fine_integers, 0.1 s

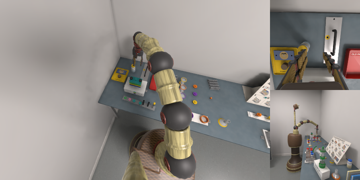R 714 404 140, 0 0 -100, 8 -100 0, 52. Base. Camera 42 220 894, 45 14 -88, 30 -95 0
71429,40385,13997,31362,1277,1,5238,0,0,0

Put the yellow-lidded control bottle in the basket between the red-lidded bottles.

71439,40345,14012,31373,1278,3,5237,-88,2772,-1
